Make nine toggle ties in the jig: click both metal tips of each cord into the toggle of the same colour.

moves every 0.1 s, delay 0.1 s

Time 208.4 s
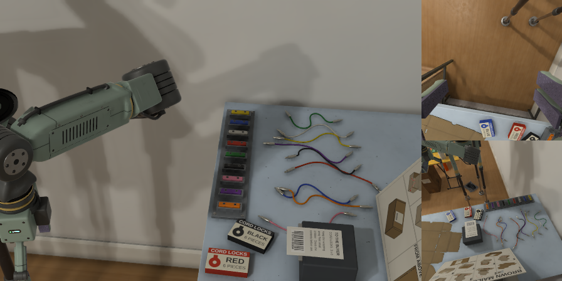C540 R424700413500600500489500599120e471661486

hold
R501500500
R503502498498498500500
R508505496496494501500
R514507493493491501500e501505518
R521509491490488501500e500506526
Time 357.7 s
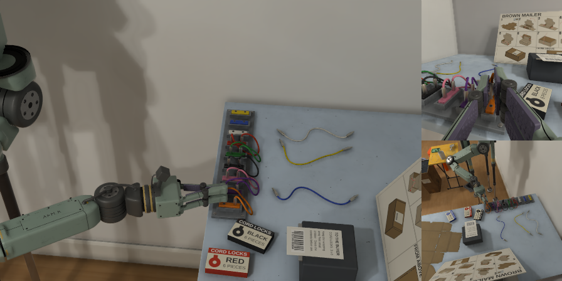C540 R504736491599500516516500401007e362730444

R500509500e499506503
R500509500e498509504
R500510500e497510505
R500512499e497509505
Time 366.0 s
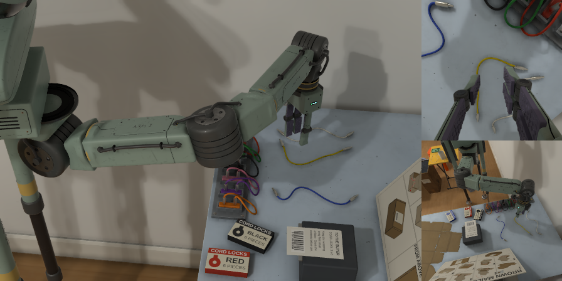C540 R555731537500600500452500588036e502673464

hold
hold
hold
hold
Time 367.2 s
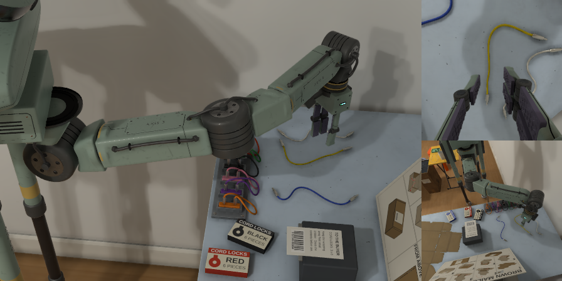C540 R574733541499600500452499588036e508678480

R525503509
R513502504
R505500502
hold
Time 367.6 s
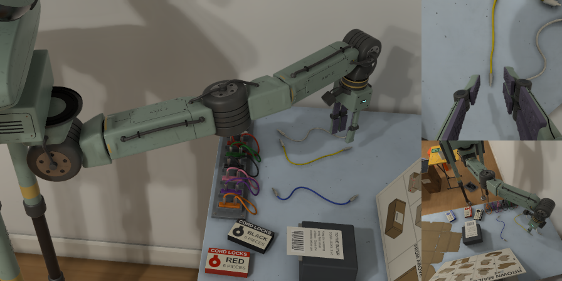C540 R585735545499600500453499588036e508682499

hold
hold
hold
hold
R500500501
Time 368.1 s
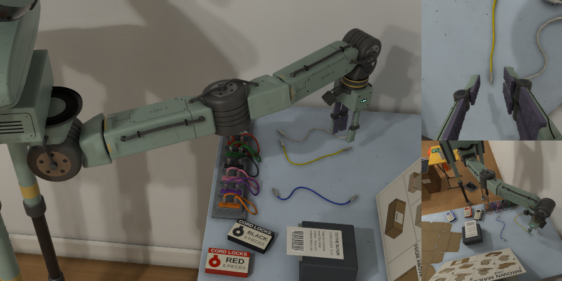C540 R585734545500600500452500588036e508682499

hold
hold
hold
R501513500500505500482
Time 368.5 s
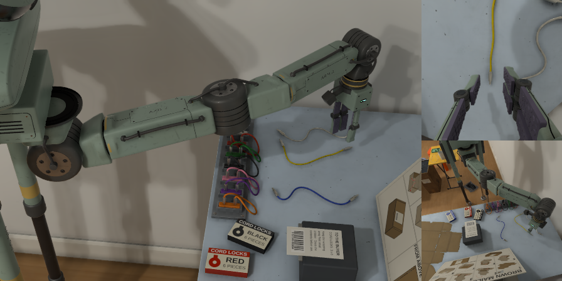C540 R585734545500600500452500588036e508682500

R502526499500509500500
R501532499500507500500
R500527500
R500517500
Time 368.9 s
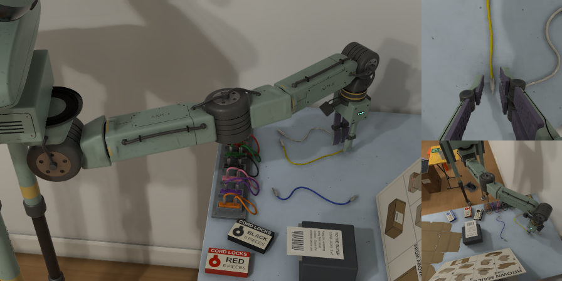C540 R586745545500600500460500592020e509687498

R501508500
R500504500
hold
hold
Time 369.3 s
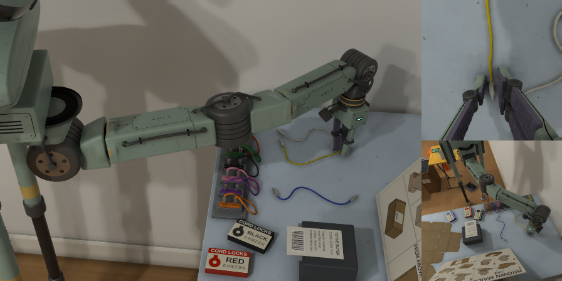C540 R586748545500600500460500592017e509689497

R500502500500500500491
R500502500500500500491
R500502499500500500492
R500501499500500500490
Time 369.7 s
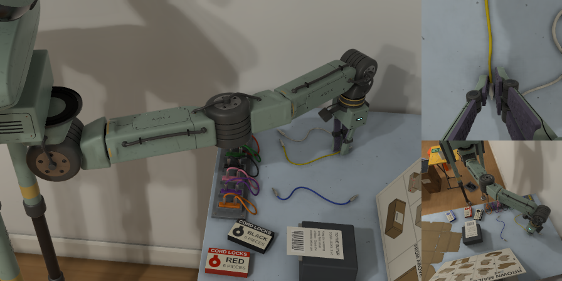C540 R586748545500600500460500592008e509689497

hold
R500501500
hold
hold
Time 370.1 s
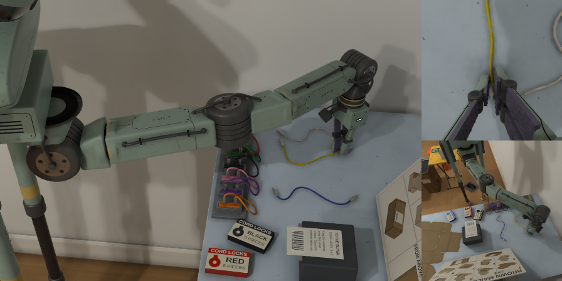C540 R586748545500600500461500592006e509689497

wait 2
R499494501500499500500
R496487502499497499500
R490481506498489494500e500481477
R484479509498481489500e500475463
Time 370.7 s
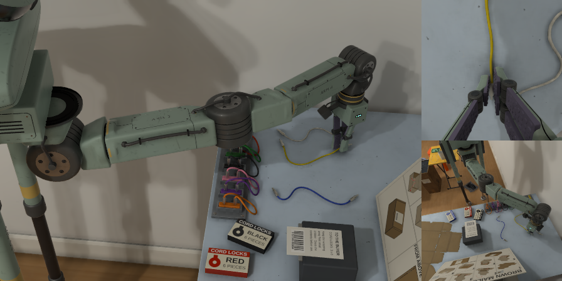C540 R585745546502600499457501590006e509688496

R479479511496474486500e498474462
R474481514493465483500e495473464
R471483517490458481500e492473468
R470487517488456480500e491474475
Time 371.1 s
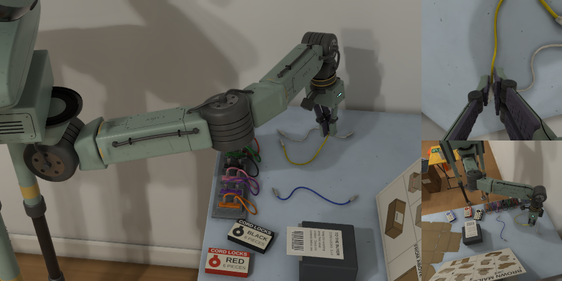C540 R575736551526596497425522562006e508676480

R471489516485456480500e491478480
R472491516483458480500e495491483
R472492516481459479500e499504484
R472493516480460477500e499503488
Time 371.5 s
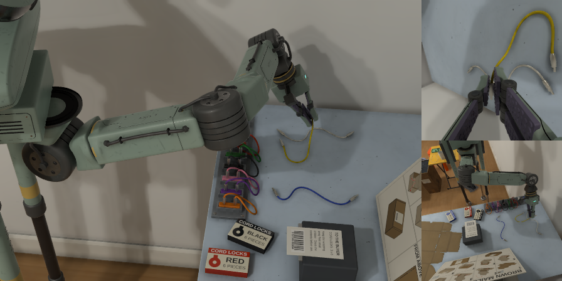C540 R563731558555583503417555499006e505668471

R472493516479461476500e499503491
R472493517477464474500e501507495
R473493516476466472500e500502500
R472494516475469471500e501501504
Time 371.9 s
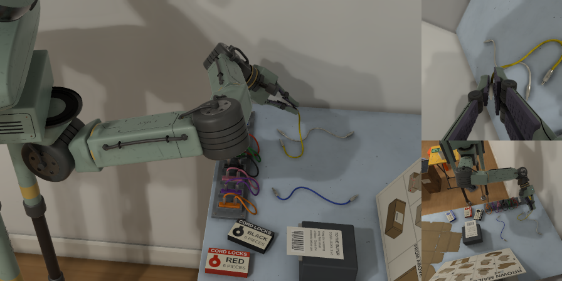C540 R550728565577561517459569440006e505670466

R470494516474472470500e504507508
R468495518473474467500e504503517
R468497518472478464500e505502526
R466498518472484462500e505502542
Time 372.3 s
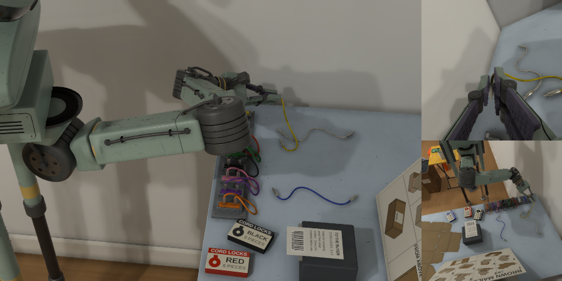C540 R537726572589531533518543412006e506671470

R464504517476490465500e507513547
R467515514485495475500e506524546
R473523510493499486500e505527539
R487521505e502520525
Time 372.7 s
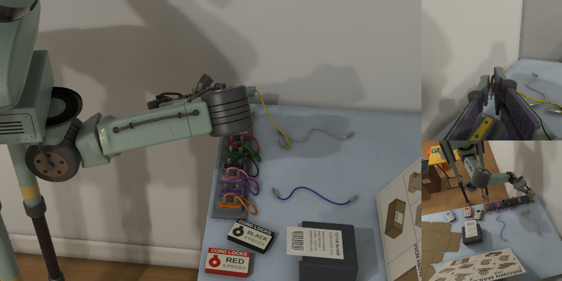C540 R523730578591502541541502409006e508676489

R496515502500500499500
R500508500
hold
hold
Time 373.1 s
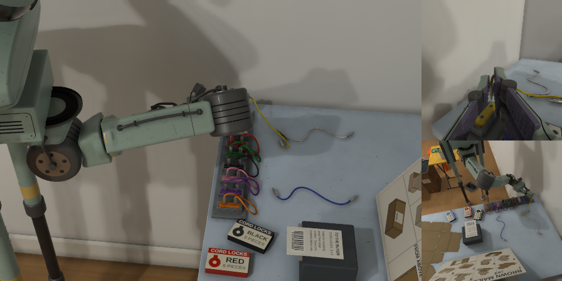C540 R521735579591500541541500409006e508682495

hold
hold
hold
hold
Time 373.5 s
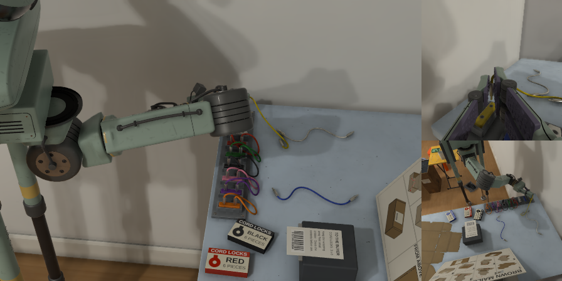C540 R521735579591500541541500409006e508682495

hold
R500504500
R499508500
R499509500
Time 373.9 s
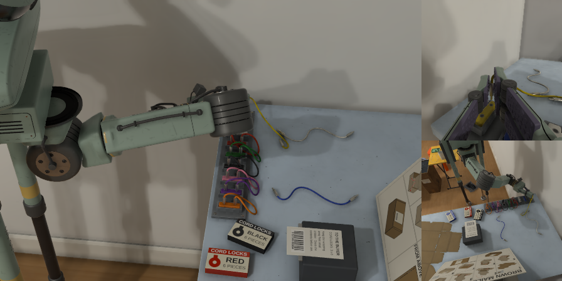C540 R521736579591500541541500409006e508683495

R500509499
R499510499
R498511499500500501500
R499512499
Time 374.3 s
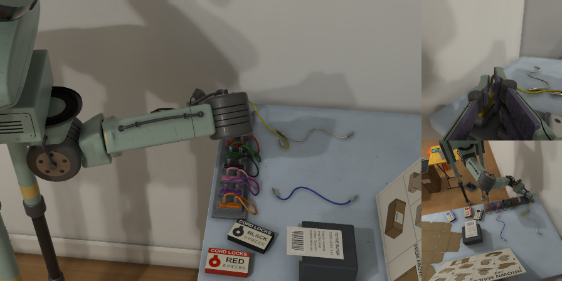C540 R520739579591499541541500409006e509686497

R499511499
R499510499
hold
hold
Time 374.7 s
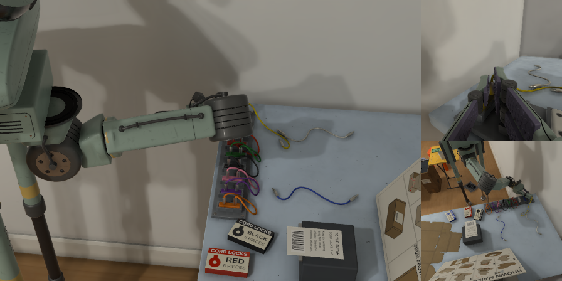C540 R520741579591498541541501409007e509688497

hold
R499504499
R499501499499500502513
R499500499
hold
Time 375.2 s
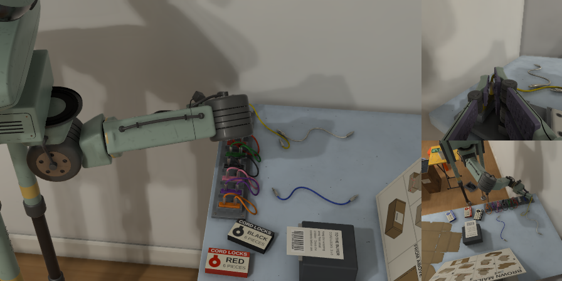C540 R520741579591499541541501409009e509687497

R500501498499501501500
hold
hold
hold
